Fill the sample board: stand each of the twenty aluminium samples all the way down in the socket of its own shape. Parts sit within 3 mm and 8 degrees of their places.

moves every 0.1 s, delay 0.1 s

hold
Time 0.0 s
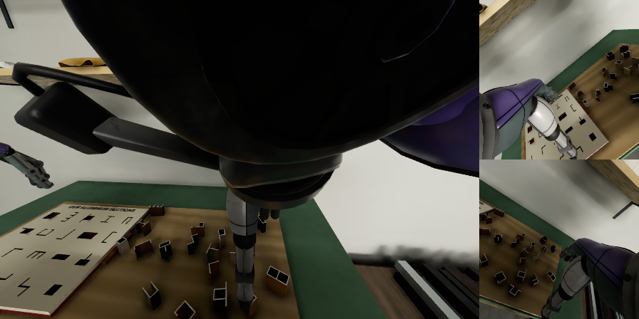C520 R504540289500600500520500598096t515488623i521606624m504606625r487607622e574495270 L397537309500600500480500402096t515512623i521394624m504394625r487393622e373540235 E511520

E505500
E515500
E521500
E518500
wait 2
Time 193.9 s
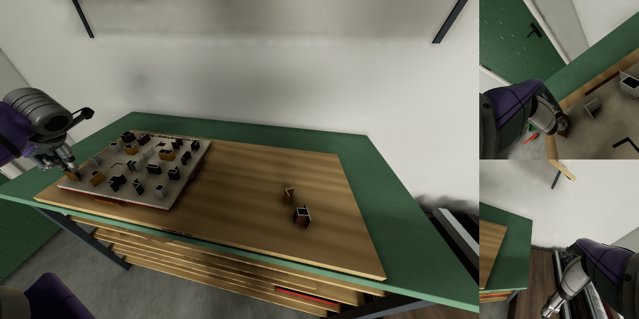C540 R605506249500600500567500574096t515488623i521606624m504606625r487607622e612510183 L374581337499600498598500479005t516468624i516441626m507456566r489458559e376535260 E527540

L500504500
hold
L500501500
L500501500
hold
Lt500495499i500504499
Lt500498500i500501500
L500502500t500501500i500499500
Lt500501500i500499500
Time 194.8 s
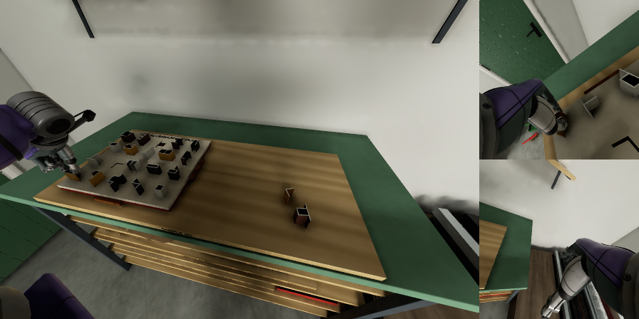C540 R605506249500600500567500574096t515488623i521606624m504606625r487607622e612510183 L374582337499600498598501479005t516468624i516440626m507456566r489458559e376535260 E527540

Lt500502500i500498500
Lt500503500i500498500
Lt500504500i499497500
Lt500502500i499496500m500500502r500501503
L500494500m500499504r500501505
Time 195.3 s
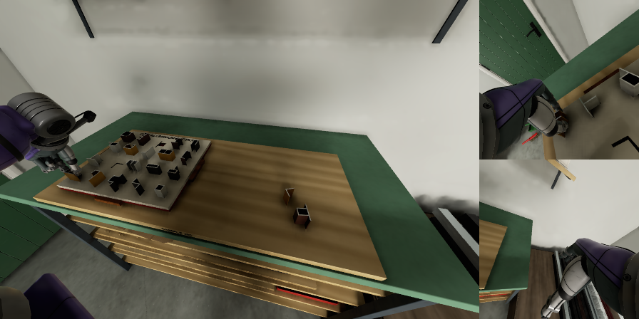C540 R605506249500600500567500574096t515488623i521606624m504606625r487607622e612510183 L374583337499600498598500479011t515472624i515437626m507456566r489458559e376535260 E527540

L500486500r500501505
L508478501500504500500m500500502r500500504
L519474503500508500500m499500502
L540479507500517500500t500505500i500495499m499500502
L561487510500527500500m500500502
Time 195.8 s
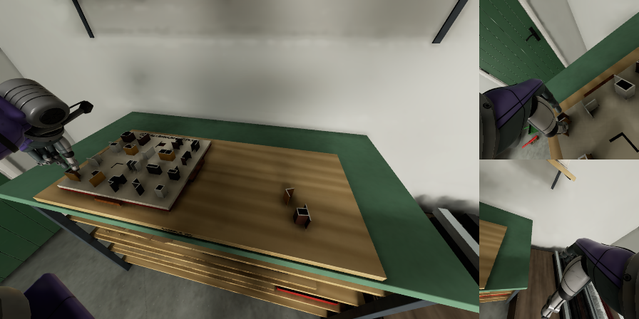C540 R605506249500600500567500574096t515488623i521606624m504606625r487607622e612510183 L379574337499600498596501472013t515472624i515434626m506455571r489459565e377534261 E527540

L574495510500533500500m500500502
L576499508500534500500t500502500i500498500
Re500500499 L577500506500535499500m500501501e506499522
L575501503500535499500m500501501e508499524
L573500501500535499500e509497525
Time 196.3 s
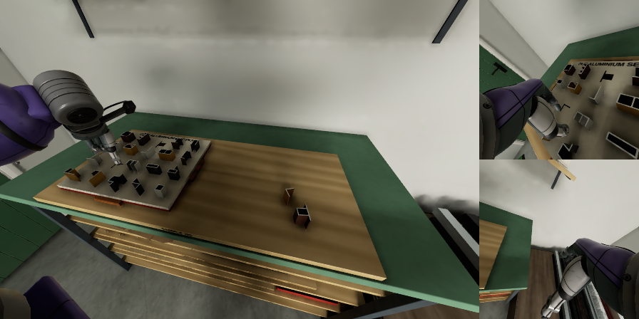C540 R605506249500600500567500574096t515488623i521606624m504606625r487607622e612510182 L416572341498600500565501424020t515477624i515429625m506456573r489459566e379532271 E527540

L572501498500535499500m500500501
L573500496500536499500
L571501494499536499500
L568500492499535499500
L568500489500535499500
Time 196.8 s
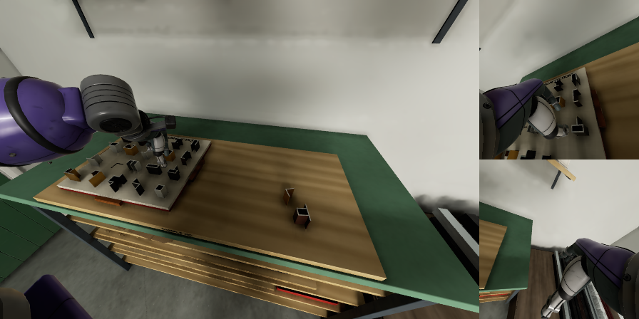C540 R605506249500600500567500574096t515488623i521606624m504606625r487607622e612510183 L453572340498600500508501400020t515478624i515429625m506456574r489459566e387529287 E527540

L566500487500535499500
Re500500499 L565500485500535499500e524492530
L563500482499534499500e526491529
L563500480499535499500e529492530
L561501477499535499500e533494530
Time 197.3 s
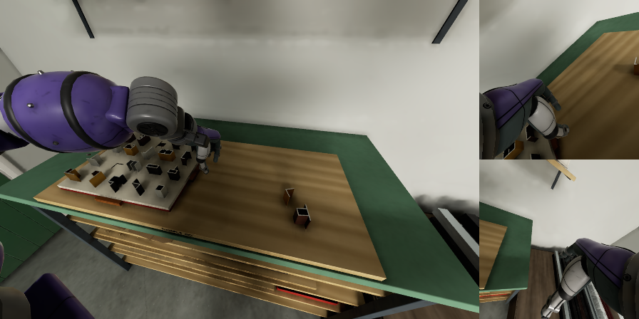C540 R605506249500600500567500574096t515488623i521606624m504606625r487607622e612510182 L486572332498600501448500414020t515478624i515429625m506456574r489459566e400526303 E527540

L561500475500535499500e536494529
L559499473500535499500e540493528
L558500471499535499500
L556500468499535499500
L556501466499535499500
